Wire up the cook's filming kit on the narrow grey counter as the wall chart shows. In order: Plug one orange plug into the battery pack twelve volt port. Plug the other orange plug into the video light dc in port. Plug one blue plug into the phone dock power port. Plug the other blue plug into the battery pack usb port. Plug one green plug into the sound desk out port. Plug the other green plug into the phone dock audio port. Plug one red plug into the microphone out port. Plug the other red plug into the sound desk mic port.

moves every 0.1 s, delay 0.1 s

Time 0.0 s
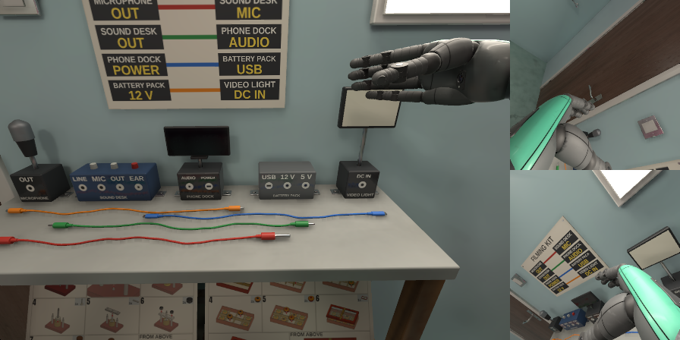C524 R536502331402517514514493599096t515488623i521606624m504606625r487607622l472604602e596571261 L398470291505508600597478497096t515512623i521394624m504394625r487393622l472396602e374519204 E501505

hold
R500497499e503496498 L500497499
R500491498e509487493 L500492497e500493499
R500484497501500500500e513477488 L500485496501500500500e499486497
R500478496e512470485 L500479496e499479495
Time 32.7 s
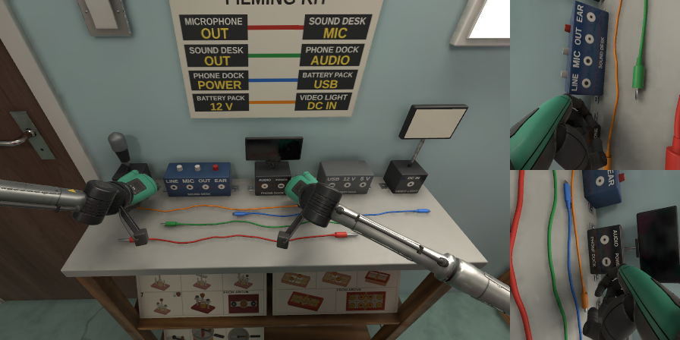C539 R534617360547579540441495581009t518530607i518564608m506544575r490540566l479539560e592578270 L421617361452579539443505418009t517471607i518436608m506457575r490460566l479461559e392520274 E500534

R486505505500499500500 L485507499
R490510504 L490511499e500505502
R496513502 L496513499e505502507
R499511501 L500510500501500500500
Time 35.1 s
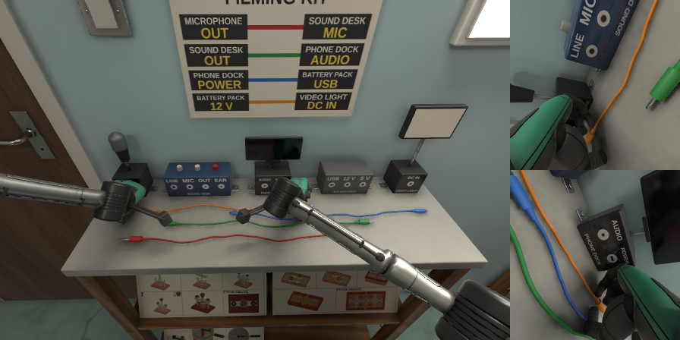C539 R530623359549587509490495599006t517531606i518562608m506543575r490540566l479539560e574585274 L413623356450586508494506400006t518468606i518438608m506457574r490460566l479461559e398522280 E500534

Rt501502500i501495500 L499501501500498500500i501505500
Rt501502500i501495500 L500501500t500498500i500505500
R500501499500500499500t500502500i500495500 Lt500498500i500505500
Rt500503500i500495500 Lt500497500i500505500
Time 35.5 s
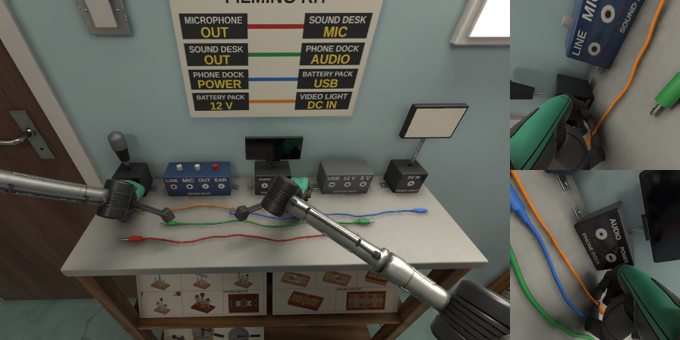C539 R530622358549587507494495600000t517535606i519556608m506543575r490540566l479539560e573585275 L413623356450586506498506400000t517465606i519444608m506457574r490460566l479461559e399521281 E500534

Rt500503500i500495500 Lt500497500
Rt500500499i500499499 Lt500501500i500501500
R501502500t501503498i501496498m500500498r500500498l500500499 Lt501498498i501503498m500500499r500500499
Rt501506496i501493496m500500497r500500497l500500497 Lt501495497i501506497m500500497r500500497l500500498
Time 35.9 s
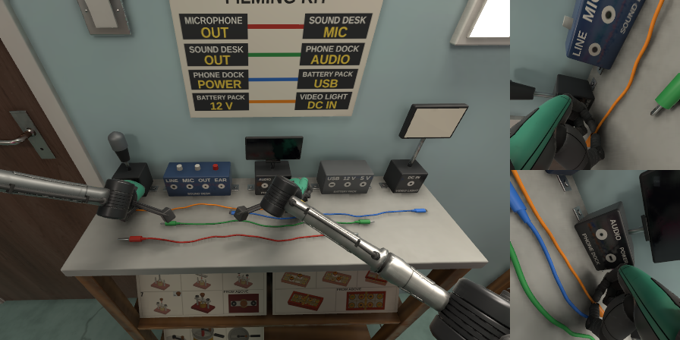C539 R530622358550587508494495600000t517536607i519554608m506543574r490540566l479539560e573585275 L413623356450586506498506400000t517464607i519446608m506457574r490460566l479461559e399521281 E500534

Rt501507497m500500497r500500497 Lt501493497i501507497
R501500500m500500497r500500497l501500497 L500500499i501507497m500500497r500500497l501500497
R501493500m500500497r500500497 L500493499m500500497r500500497
R501484499m500500497r500500497l501500498 L500484499m500500497l501499498
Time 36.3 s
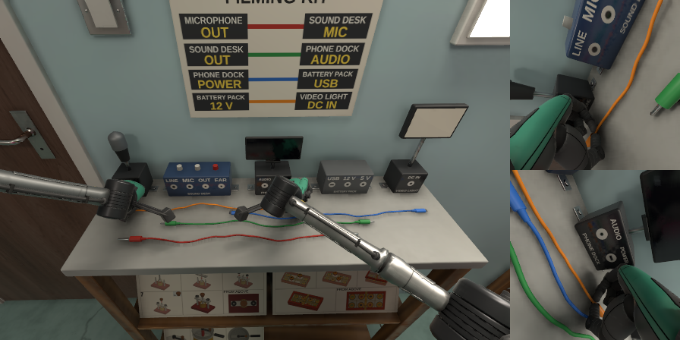C539 R530622358550587507494495600000t517536606i519553608m506544571r490540563l479540557e573585275 L413623356450586506498506400000t517464606i519447608m506457571r490460563l479461557e399521281 E500534

R499472494500498500500t501505497i501495497m500500497r500500497l500500498 L500472494500502500500t501495497i501505497m500500497r500500497l500500498
R498465487500496500500t501503498i501496498m500500497l500500498e511492502 L501465487500504500500t501496498i501503498m500500497l500500498
R498462482500494500500m500500497r500501498l500501498e514492501 L502463481500506500500i501504498m500500497r500499498l500499498
R498464480500493500500t500504498m500501498e514493500 L503464479499507500500t501495498m500499498
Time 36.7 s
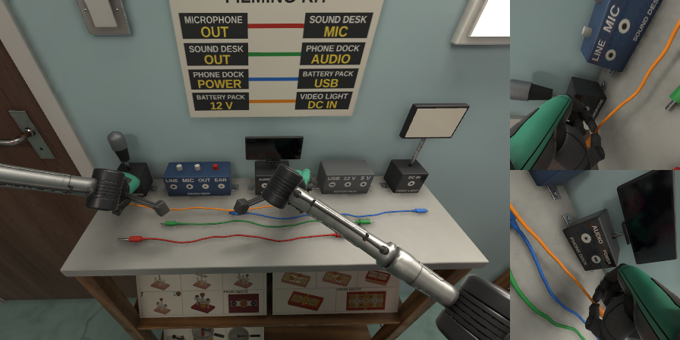C539 R530612356549587509491495599000t518536606i519553608m507544567r490540560l479540554e576583275 L413613353450587508495506400000t517464606i519447608m507456568r490460560l479460554e395515275 E500534

R497467480500492500500t500505498i501495498m500501498 L502467479499508501500i501505497m500499498r500499499l500499499
R497468481500492500500t501506497i501495497m500501498r499501499l500501499 L502469481499508501500t501494497m500499498r500499498l500499499
R498476485499494500500t501507497i501494496r499501498 L502477485499506500500t501493497i501506496l500499498
R499485491499497499500i501493496l500501498 L502485490500503500500i501507496m500500498r500499498
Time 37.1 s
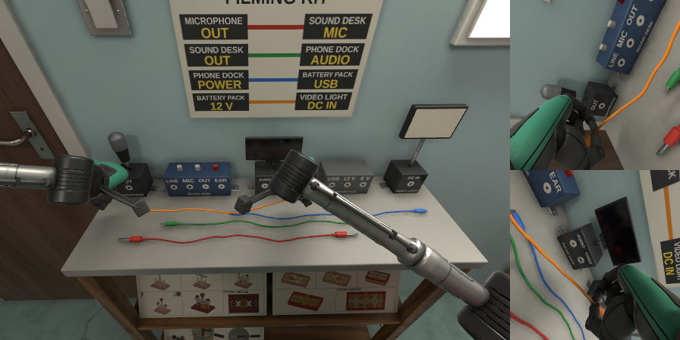C539 R529598348548587515480494598000t517536606i520553608m507545564r490541558l479541553e581580275 L414598345451586513484506402000t518464606i520447608m507455565r490459558l478459553e387508262 E500534

R500493496i501494496m500500499r500501499 L501493495500501500500t501494497i501506496
Rt500504499i500496498r500502499 Lt500496498i500504498r500499499
Rt500503499i500497498m500500501r500501501l500499501 Lm500500502r500500501l501501501
Rm500499502r500500502l500499502 Lr500500502l501501502
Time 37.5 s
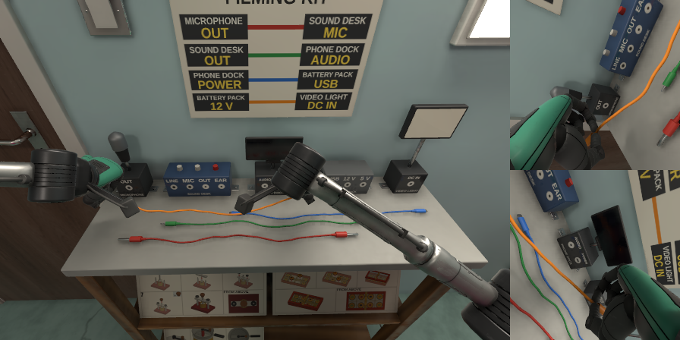C539 R528594345548586516477495597000t518537606i520552608m507545563r490542556l478542551e582580275 L415594342452586515481506402000t518464606i520447608m507455563r490458556l478458551e385508258 E500534

Rm500499503 Lm500500503
hold
B500493501
B500481501
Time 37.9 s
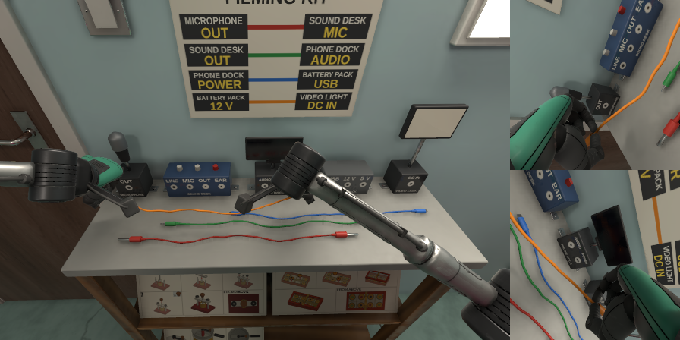C539 R528594345548586516477495597000t517537607i519553608m507544566r490542558l478541553e582580275 L415594342452586515481506402000t517464606i519447608m507455566r490458558l479459553e385508258 E500534

B500467502
L506497500 B500457503
B500449504
R503500500500499501500 B500446504
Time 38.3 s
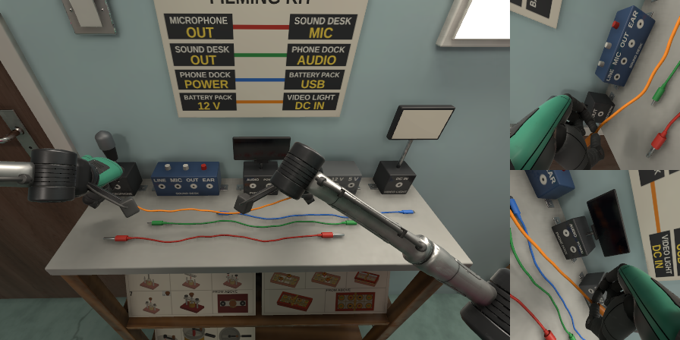C539 R529594345548586516477495597000t517537607i519553608m507544566r490542558l478541553e583580275 L415594342452587515481506402000t517464606i519447608m507455566r490458558l479459553e386508258 E500534

B500448504
R499500500500500500500 B500453503
L498501500 B500461503
B500473502
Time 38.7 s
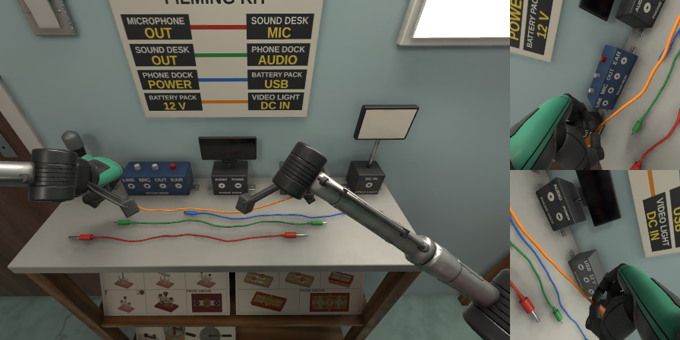C539 R528594345547587516476495597000t517537607i519553608m507544566r490542558l478541553e582580275 L415594342452586515481506402000t517464606i519447608m507455566r490458558l479459553e384508258 E500534

B500487501
R495499500
hold
hold
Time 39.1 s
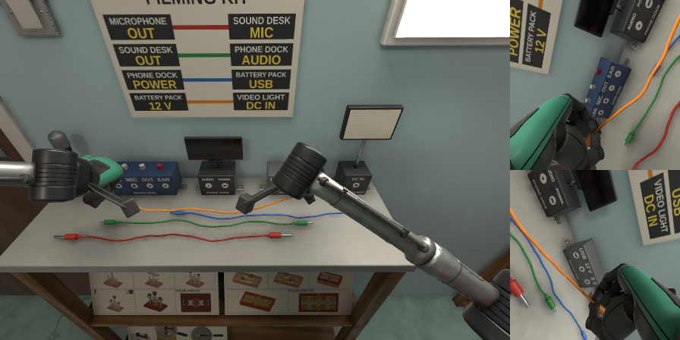C539 R528594345547587516477495597000t517537607i519553608m507544566r490542558l478541553e581580275 L415594342452586515481506402000t517464606i519447608m507455566r490458558l479459553e384508258 E500534

hold
hold
hold
hold
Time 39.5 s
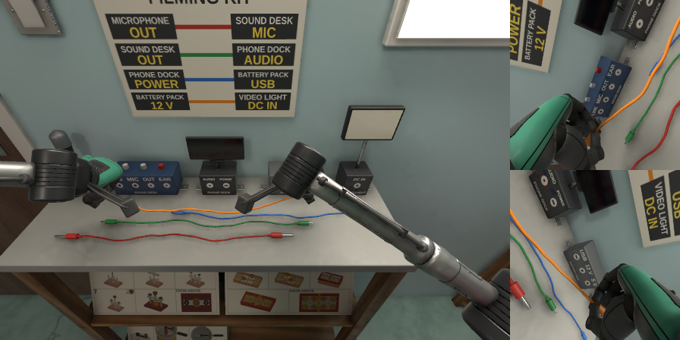C539 R528594345548587516477495597000t517537607i519553608m507544566r490542558l478541553e582580275 L415594342452586515481506402000t517464606i519447608m507455566r490458558l479459553e384508258 E500534

hold
hold
hold
R505498499500498500500 L508498499500502500500
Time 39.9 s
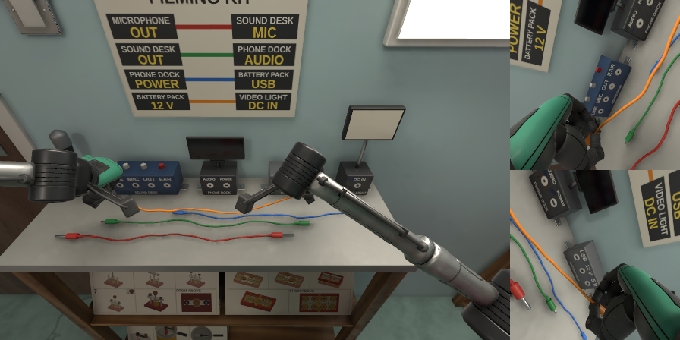C539 R529594345548586516476495597000t517537607i519553608m507544566r490542558l478541553e582580275 L415594342452586514481506402000t517464606i519447608m507455566r490458558l479459553e385508258 E500534

R509496498500495500500 L517497499500505500500
R516495497500492500500 L531496498500509501500
R523493496501489500500 L544495497501512501500
R527491496501487500500 L552493497501513500500
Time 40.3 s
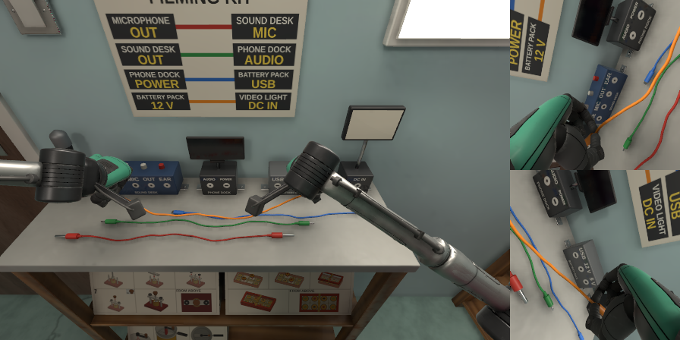C539 R532593345547586519470495595000t517537607i519553608m507544566r490542558l478541553e587579273 L422593342453586518474506404000t517464606i519447608m507455566r490458558l479459553e387506260 E500534

R529490495501486499500 L553493496500514500500
R529490495500486499500m500500501r500500501l501500501 L553493496500515500500
R528490496500486500500t501504498 L553494496500515500500r500500501l500500501e516500518
R528490496500486500500 L553493497501515500500e516502518
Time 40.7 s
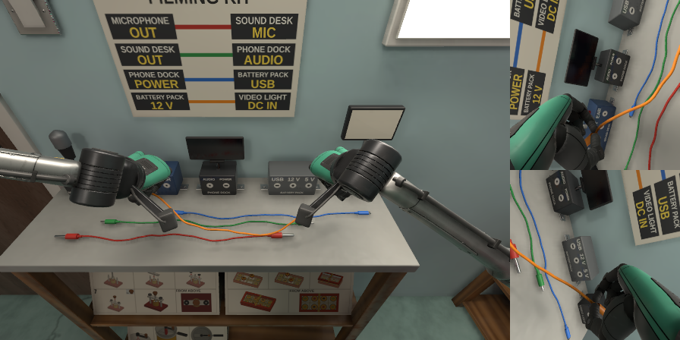C539 R544589343543586529451494587000t517537607i519553608m507544566r490542559l478541553e602574264 L444590341457586528454506411000t517464606i519447608m507455566r490458558l479459553e394502268 E500534

R528491496501486500500i501495497m500500499r500500499 L553493497501515500500t501495498i501504497e516504518
R528491495501486500500t501505498m500501498l500500499 L553493497501515500500t501496499i501504498r500500499l500500499e517505518
R529491495500486500500t501506497i501494496r500501498l500500498 L553493497500515500500t501495498i501504497m500500499e519504518
R529493497500485500500m500501498r500501498l500501498 L553493497500515500500t501496498i501504498e519506518
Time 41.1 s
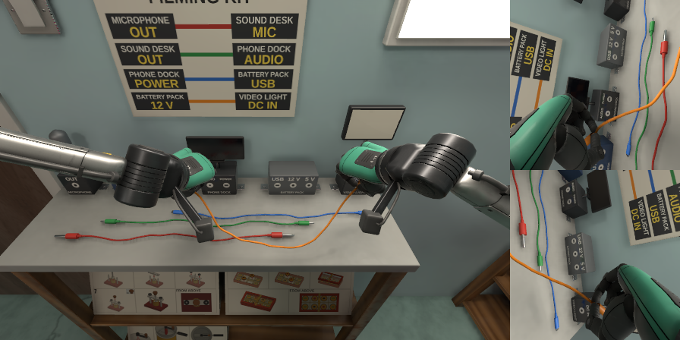C539 R556585342536585539434494575000t518537606i519553608m507544566r490542559l479541554e616564251 L468587340463585538436507423000t517464606i519447608m507455566r490458559l478459554e402503276 E500534

R528497500500485500500t501507497i501493496m500500498r500501498 L553493497501515500500e518509518
R525506504500486500500m500500498 L553494496501515500500t501495498i501505497r500499499e513525520
R520512508501487500500l500500499 L546493497500514499500t501494497m500500499r500499498l500500499e506537518
R512510506 L525496499500508499500i501506496m500500498e499529510
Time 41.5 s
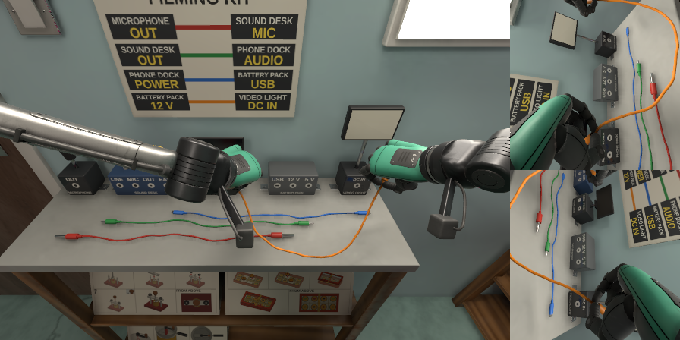C539 R567584342527585546419494559000t518537606i519552608m507545563r490543557l478542552e624551241 L491584340472584546421506439000t517463606i520447608m507455565r490458558l478459553e410509285 E500534

R504504502500498500500 Lt501493497i501507496l500499499
R500500500t500506497i501494496r500500499 L499499500t501494497i500506496
Rt500504498i501496497 Lt500496499i499504498
Rt500503499i501496498m500500502r500499501l501500501 Lt501497499m500500501r499500501l501501501
